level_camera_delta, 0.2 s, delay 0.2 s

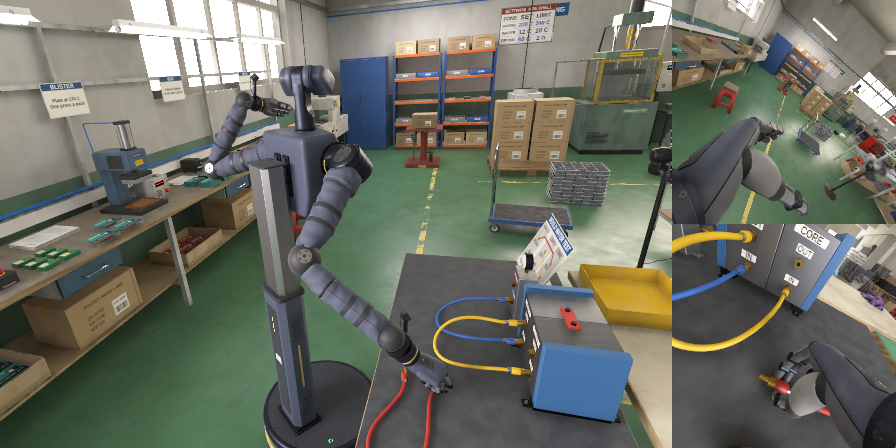R 225 850 812, 10 98 18, 93 -3 -36, 18, tips 15 30 124, 24 61 126, 7 65 126, -10 40 66, -22 39 60. L -221 155 1771, 94 31 18, 20 -4 -98, 96, tips 15 12 123, 21 -106 124, 4 -106 125, -13 -107 122, -28 -104 102. Base. Camera 867, -2 38 92, 100 6 0

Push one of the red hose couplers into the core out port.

R497503501501500501482t504535484i497481492m499481491r500500496l501500497 L500500500 B500500500
